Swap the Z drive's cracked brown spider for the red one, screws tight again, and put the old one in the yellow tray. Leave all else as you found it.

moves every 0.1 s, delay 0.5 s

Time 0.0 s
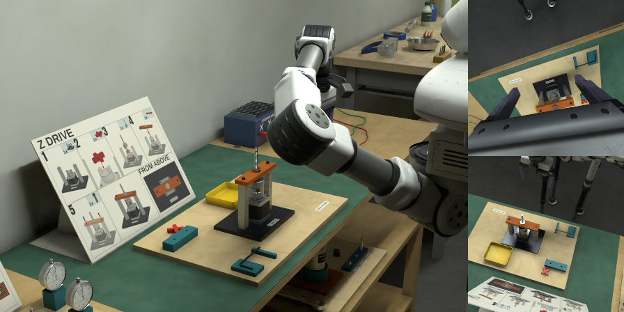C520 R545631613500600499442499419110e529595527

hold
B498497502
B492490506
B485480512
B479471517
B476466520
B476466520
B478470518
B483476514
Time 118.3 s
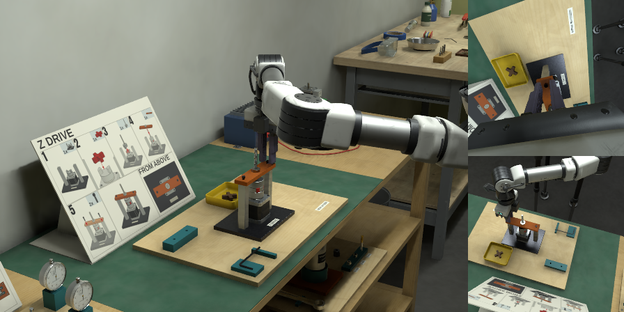C520 R522655648500600500594500466016e534598558

R500500500500440500500
R500500500500439499500
R500500500500439499500
R500500500500440500500e503491501
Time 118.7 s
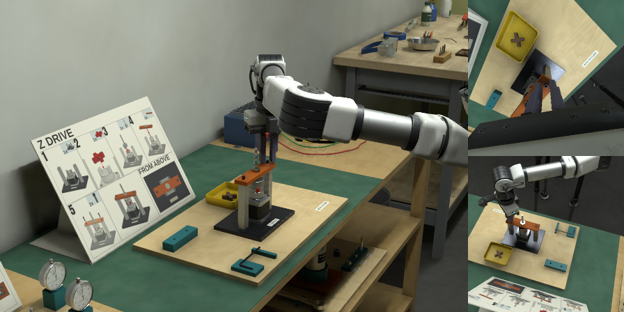C520 R522655648500600500585500553016e535594558

R500500500500440500500
R500500500500439499500
R500499500500439499500
R500500500500443500500
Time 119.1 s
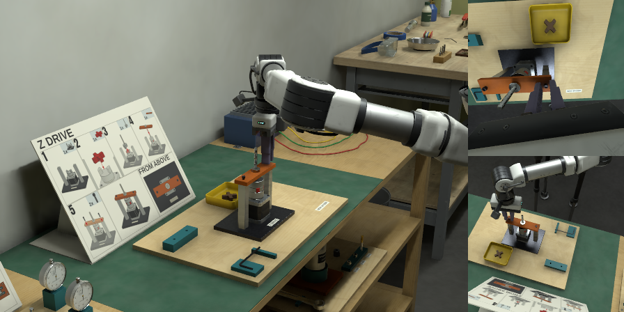C520 R522655648500600500511500599016e536589559

R500500500500464500500
hold
R500500499500498500500
hold
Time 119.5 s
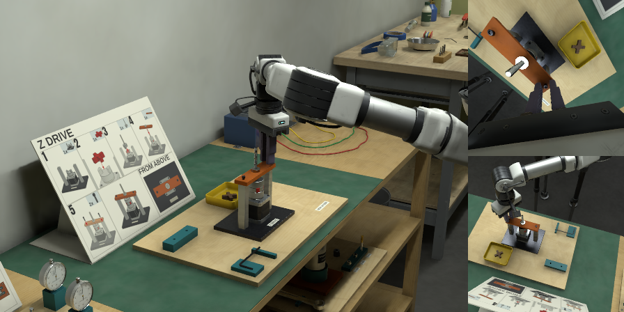C520 R522655648500600500422500563016e538584559

R500500500
R500500500500500500484
hold
hold
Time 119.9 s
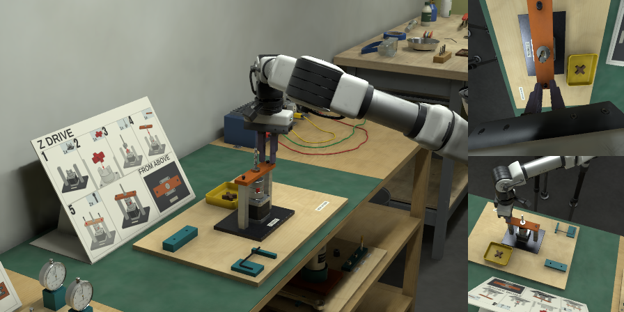C520 R522655648500600500406500535016e538582560

hold
hold
hold
R500500501500504500500
R500500501500525500500
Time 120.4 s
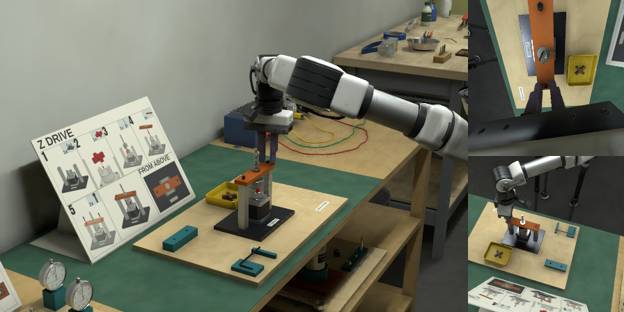C520 R522655647500600500406500535007e538582560

R500500501500548500500
R500500500500559500500
R500500500500560500500
R500500500500560501500
